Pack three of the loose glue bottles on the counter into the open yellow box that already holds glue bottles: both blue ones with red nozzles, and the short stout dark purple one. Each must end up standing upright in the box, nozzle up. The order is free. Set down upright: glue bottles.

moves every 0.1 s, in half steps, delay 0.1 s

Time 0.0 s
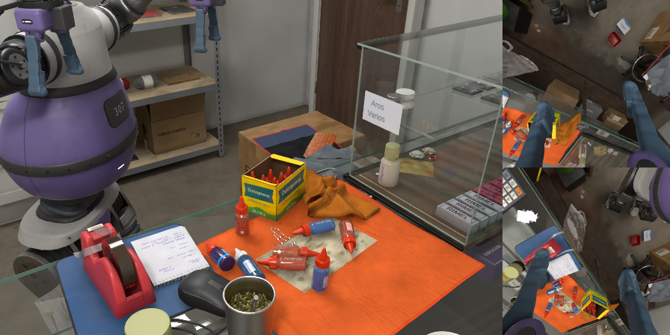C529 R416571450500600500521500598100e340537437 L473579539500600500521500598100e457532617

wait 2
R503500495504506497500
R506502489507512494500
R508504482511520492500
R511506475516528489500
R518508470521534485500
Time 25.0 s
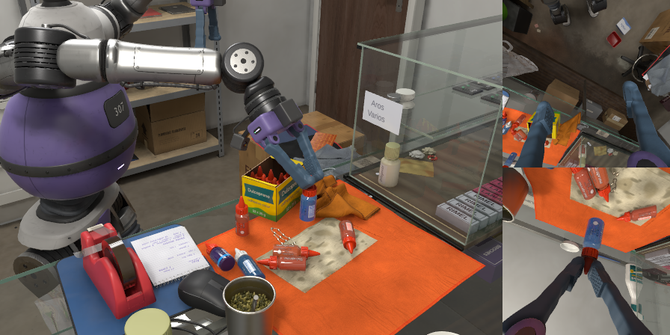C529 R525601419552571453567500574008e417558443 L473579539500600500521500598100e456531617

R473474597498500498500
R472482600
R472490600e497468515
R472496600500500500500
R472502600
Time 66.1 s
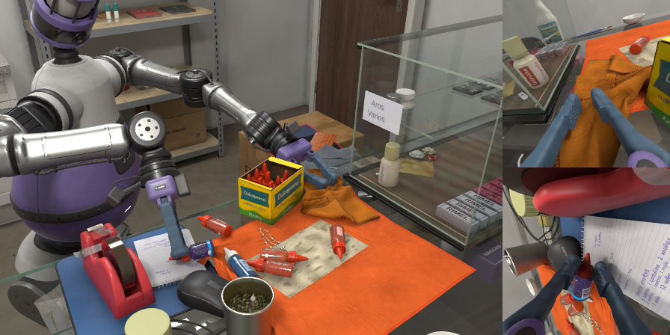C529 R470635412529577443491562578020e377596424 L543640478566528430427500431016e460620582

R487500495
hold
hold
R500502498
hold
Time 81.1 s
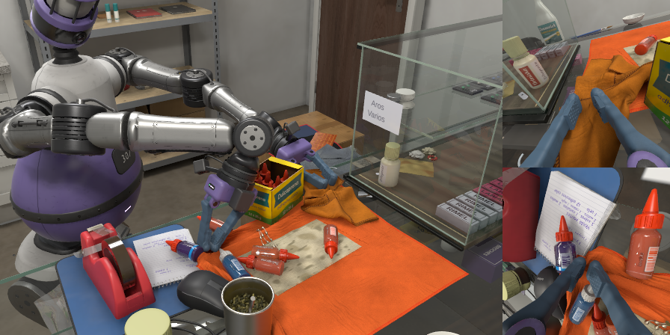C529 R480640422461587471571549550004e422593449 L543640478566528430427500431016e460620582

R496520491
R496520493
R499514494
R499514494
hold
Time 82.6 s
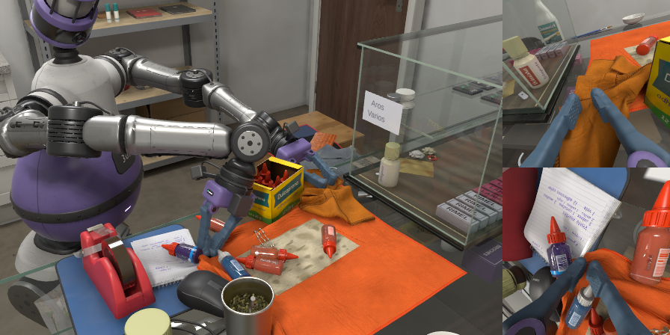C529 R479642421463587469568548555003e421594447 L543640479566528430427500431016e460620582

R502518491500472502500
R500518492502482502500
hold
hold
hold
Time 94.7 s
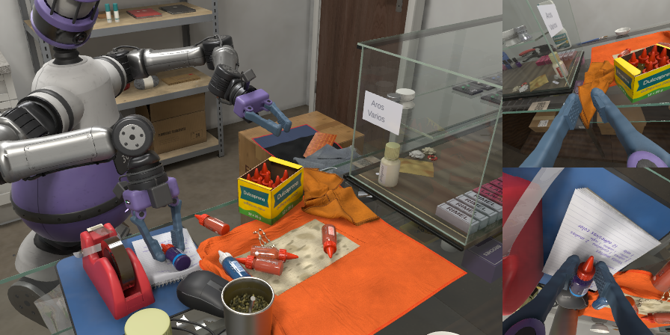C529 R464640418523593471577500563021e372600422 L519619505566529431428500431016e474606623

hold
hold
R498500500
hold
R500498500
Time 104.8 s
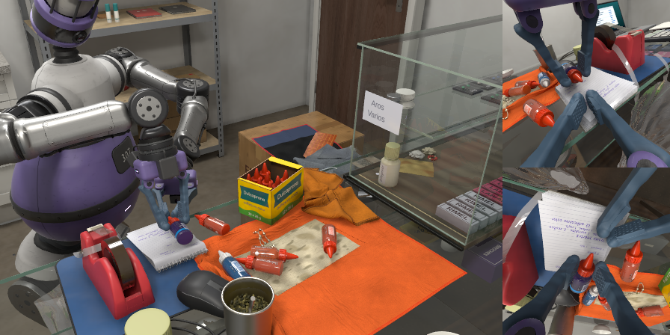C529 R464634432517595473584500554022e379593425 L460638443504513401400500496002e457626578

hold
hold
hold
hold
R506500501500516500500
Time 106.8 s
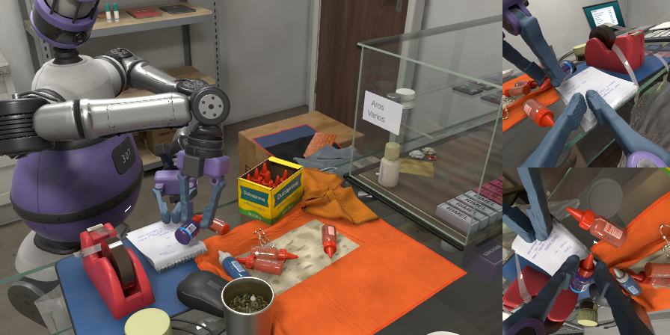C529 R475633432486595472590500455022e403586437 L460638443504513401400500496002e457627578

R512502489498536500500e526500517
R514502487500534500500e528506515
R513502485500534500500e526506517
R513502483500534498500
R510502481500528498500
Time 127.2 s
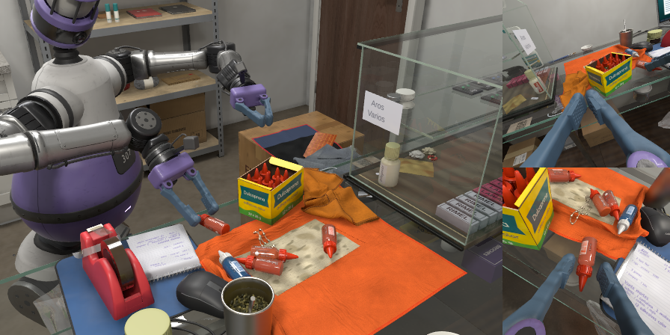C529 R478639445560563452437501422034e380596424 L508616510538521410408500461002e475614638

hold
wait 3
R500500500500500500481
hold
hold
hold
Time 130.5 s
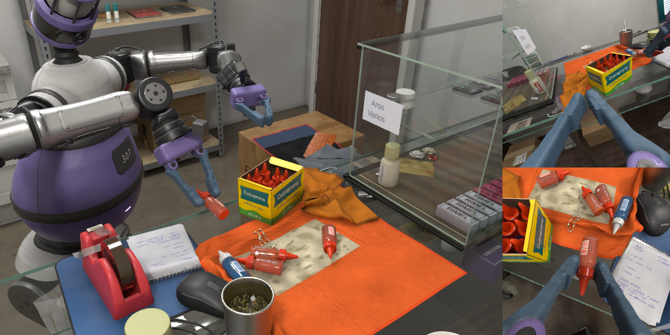C529 R479628445546581464425514435021e383591427 L508616510538521410408500461002e475614638

R508490498531518510500
R508492500529516510500
R508494500531516510500
R508494500531518510500
R508496500531518512500
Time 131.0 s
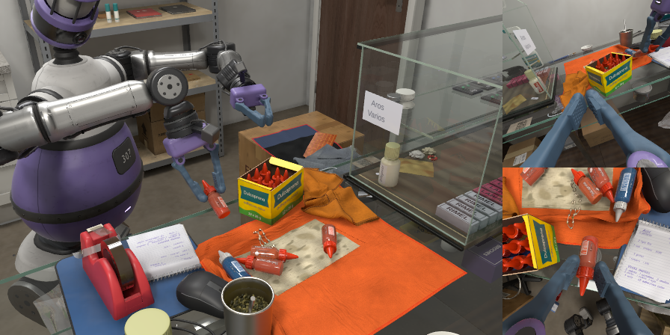C529 R481625445532593484414522454021e388589429 L508616510538521410408500461002e474614638

R508496500531516512500
R508498500531516510500
R508500498529518510500
R510502500529518510500
R511502502531516510500
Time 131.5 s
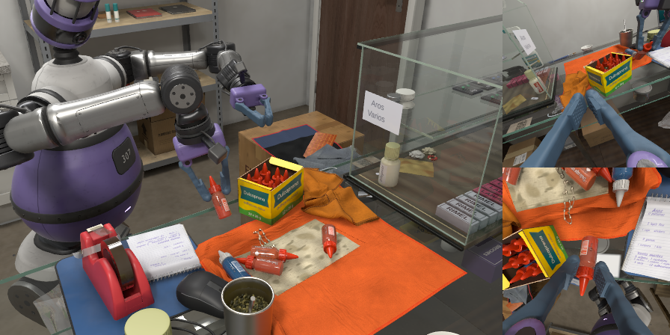C529 R484625445521597508405523476021e394590431 L508616510538521410408500461002e474614638

R508502500531516512500
R508502500531518512500
R508504500531518510500
R508506500531516510500
R508506500531516510500
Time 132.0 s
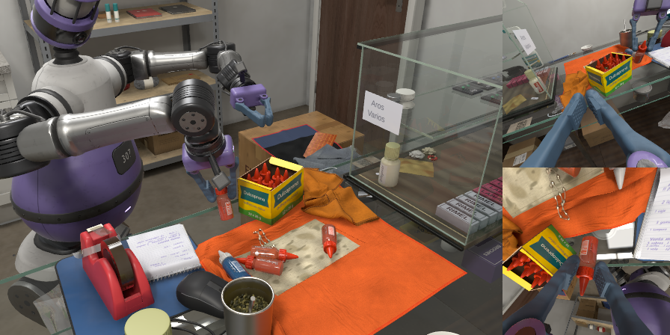C529 R486625445515593534401516498021e400593432 L508616510538521410408500461002e474614638

R509506502531518512500
R507506503531518512500e515512503
R504508501531516510500
R504512501526514509500
R504518499520512508500
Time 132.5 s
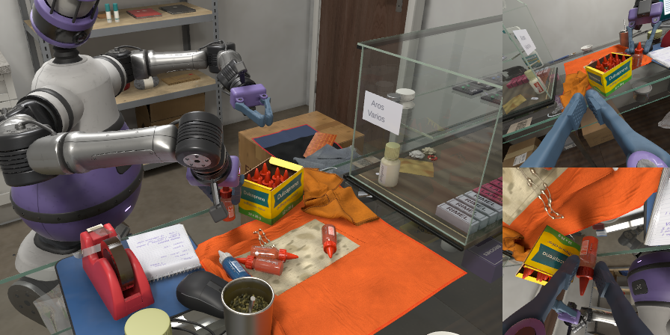C529 R488628445513581558402504517021e404597433 L508616510538521410408500461002e475614638

R504520499511506504500
R500522500504502501500
hold
R500504500
hold
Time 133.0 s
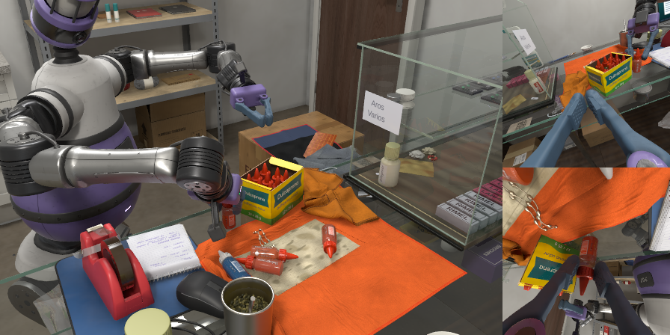C529 R488632445513576564402499521021e405601432 L508616509538521410408500461002e475614638

hold
hold
hold
hold
hold
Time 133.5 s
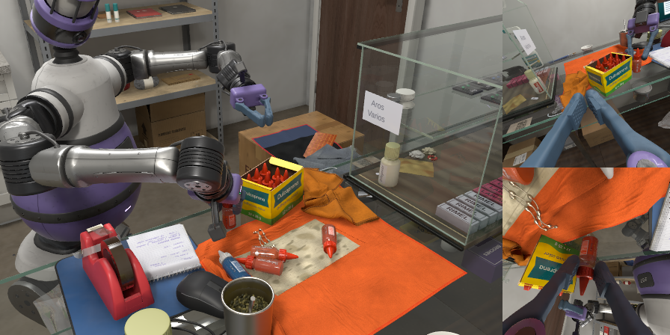C529 R489632445513576563402499521021e405601432 L508616510538521410408500461002e475614638

hold
hold
hold
R500500500500500500511
hold
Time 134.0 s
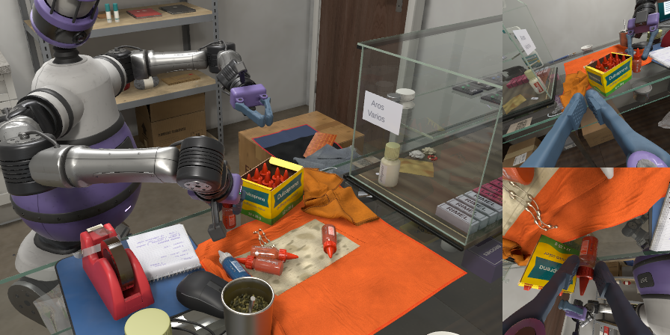C529 R489632445513576563402499521021e405601432 L508616510538521410408500461002e475614638

hold
hold
hold
R500498500488500502500
R500494500473500506500
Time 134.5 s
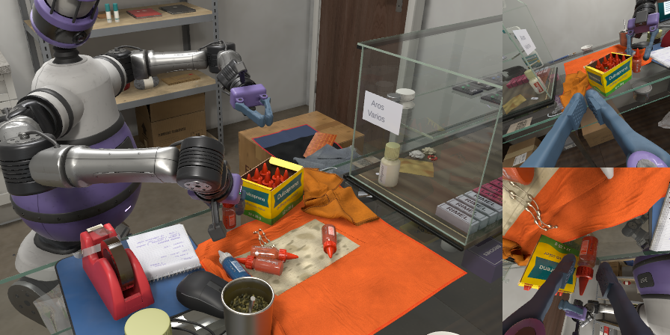C529 R489632445513577562402499521033e405601432 L508616509538521410408500461002e475614638

R500490502465500507500
R500490502463500508500
R500492500463500508500
R500492500465500507500
R500490502465500507500
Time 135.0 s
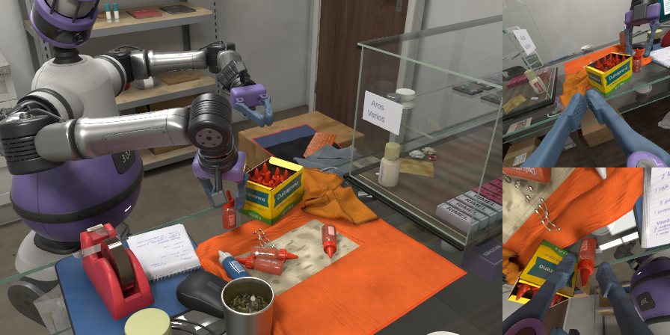C529 R489630445507594534402500522033e406593435 L508616509538521410408500461002e475614638

R500490500465500507500
R500490500465500507500
R500490500465500507500e512468526
R500494500477500505500e508476519
hold
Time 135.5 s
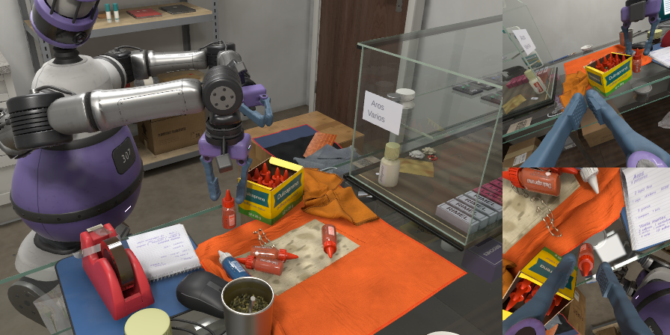C529 R489627446501600502402500522033e409585441 L508616510538521410408500461002e475614638

hold
R500500500500500500500
R500498500500500500474
hold
R500500500
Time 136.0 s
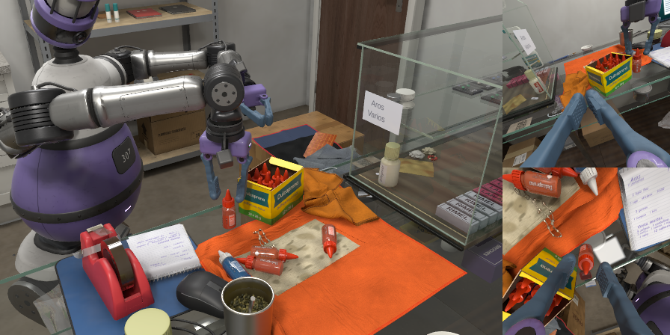C529 R489627445500600500402500522031e409584442 L508616510538521410408500461002e475614638

hold
hold
hold
R500500500500500500497
hold
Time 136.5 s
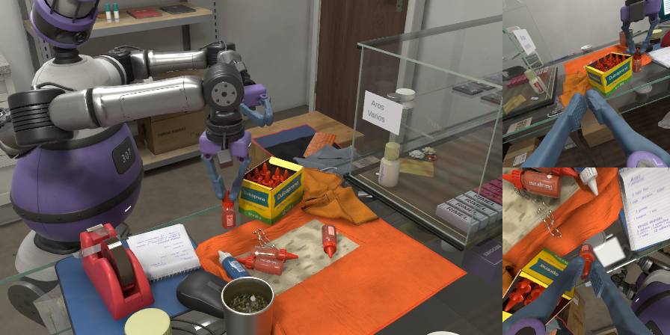C529 R489627445500600500402500522007e409584442 L508616510538521410408500461002e475614638

hold
hold
hold
R500498500
R500496500500494500500
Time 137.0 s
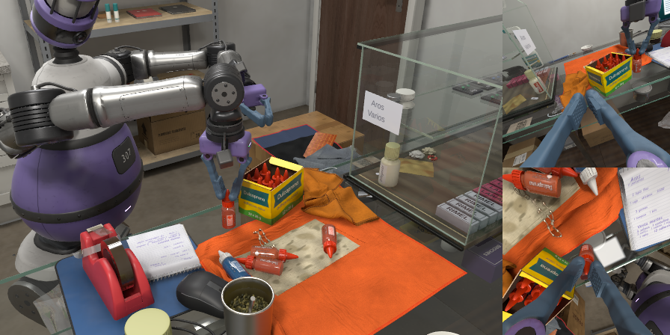C529 R489627445500600500402500522007e409584442 L508616510538521410408500461002e475614638

R500496500500472500500
R500500500500446500500
R500502500500424500500
R500500500500408500500
R500500500500400500500
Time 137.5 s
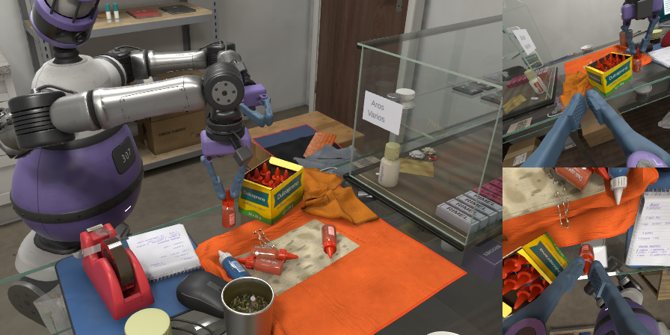C529 R489626446500600500403500475007e410585442 L508616509538521410408500461002e475614638

R500500500500396500500
R500500500500394500500e502504500
R500500498500396500500
R500498500500398500500
R500500500500406500500
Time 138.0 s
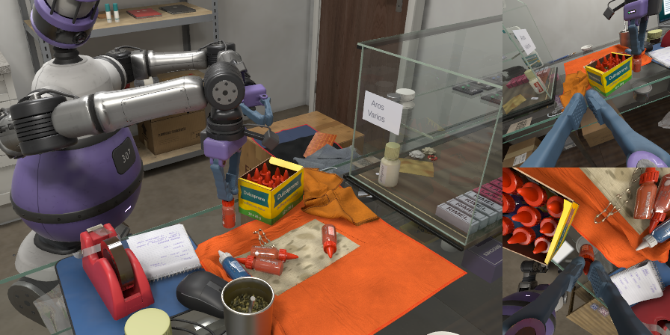C529 R489626445500600500467500405007e410587441 L508616510538521410408500461002e475614638

R500502500500424500500
R500502500500444500500
R500502500500470500500
R500502500
hold
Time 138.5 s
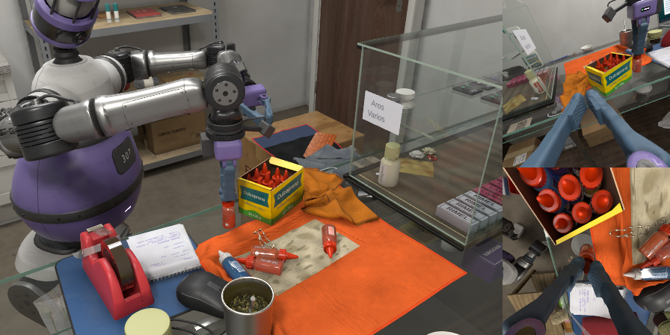C529 R489627445500600500520500402007e411589440 L508616510538521410408500461002e475614638

R500500500500500500500
hold
hold
R500500500500500500527
hold
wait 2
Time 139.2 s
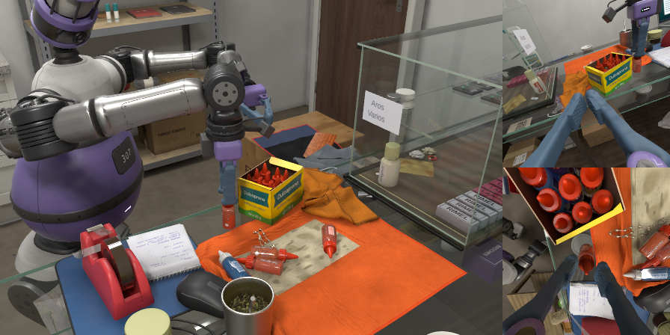C529 R489627445500600500520500402034e411589440 L508616510538521410408500461002e475614638

hold
hold
R500490502
R496470503
R489450506
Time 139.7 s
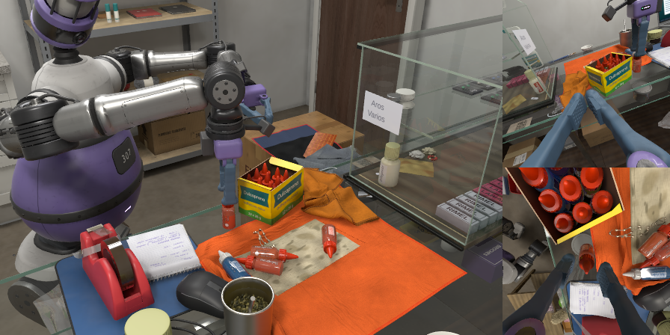C529 R489625446500600500520500402034e411589441 L509616509538521410408500461002e475614638

R480438510e489468508
R465432519
R449430529
R434436536e449460492
R425450540e435454491
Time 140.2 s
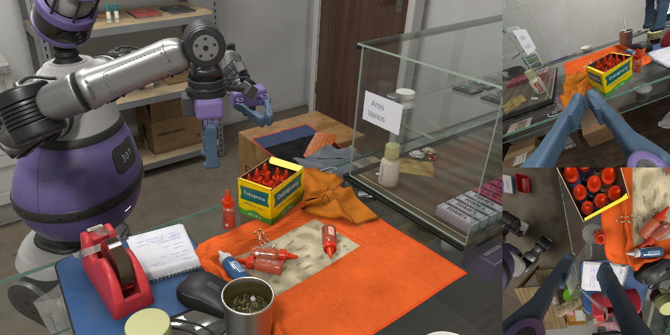C529 R479607451500600500520500402034e406581441 L509616509538521410408500461002e475614638

R421466543e436468487
R427480540e445488483
R446490527e464498485
R476498511
hold
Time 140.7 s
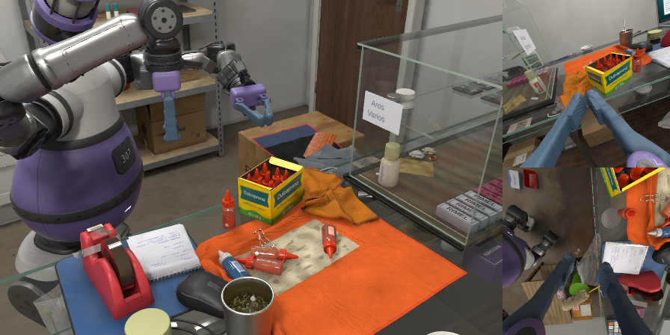C529 R461600461501600499520499402034e391574437 L508616510538521410408500461002e474614638

hold
hold
L500500500500500500532
R500500502 L500500500
hold
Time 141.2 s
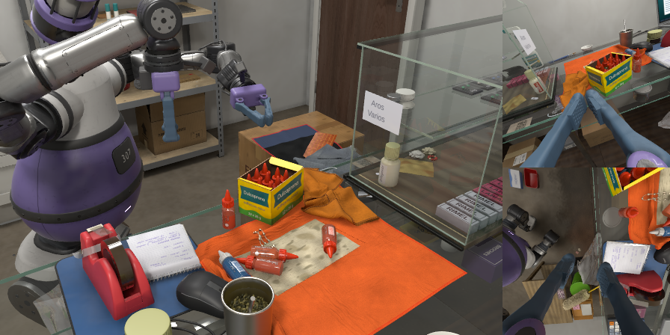C529 R461601461500600500520500402034e390574437 L508616510538521410408500461004e475614638

hold
hold
hold
hold
hold
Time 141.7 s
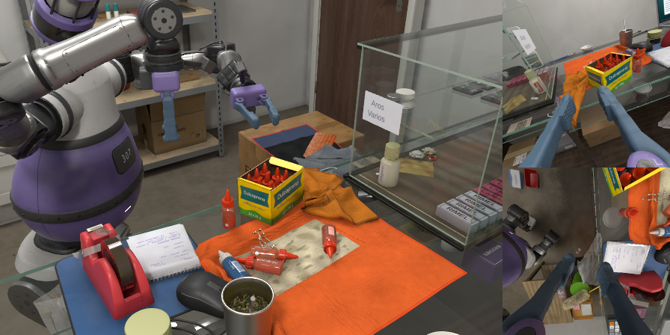C529 R461601461500600500520500402034e391574437 L508616510538521410408500461034e475614638

hold
hold
hold
hold
hold
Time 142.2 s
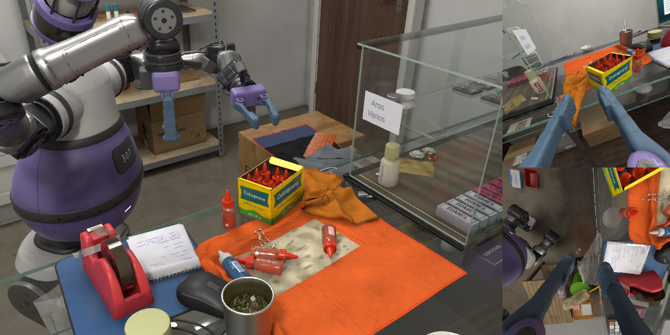C529 R461601461500600500520500402034e391574437 L508616510538521410408500461034e475614638

done
